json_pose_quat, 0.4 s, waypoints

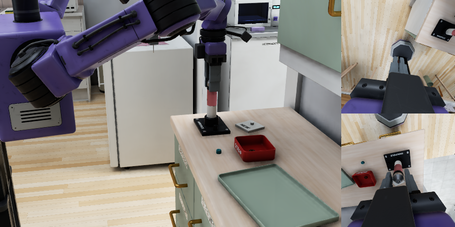R 508 -70 128, 0 0 -100, 13 99 0, 36. L 403 157 217, 0 0 -100, 0 -100 0, 5. Base. Camera 90 -1077 467, 26 89 -36, 96 -29 -2
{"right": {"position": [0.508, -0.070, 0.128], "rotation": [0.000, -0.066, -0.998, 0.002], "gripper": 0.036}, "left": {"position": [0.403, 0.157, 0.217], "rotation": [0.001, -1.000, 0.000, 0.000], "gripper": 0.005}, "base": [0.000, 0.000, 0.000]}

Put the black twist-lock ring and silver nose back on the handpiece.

{"right": {"position": [0.508, -0.070, 0.135], "rotation": [-0.001, 0.310, -0.951, 0.002]}, "left": {"gripper": 0.000}}
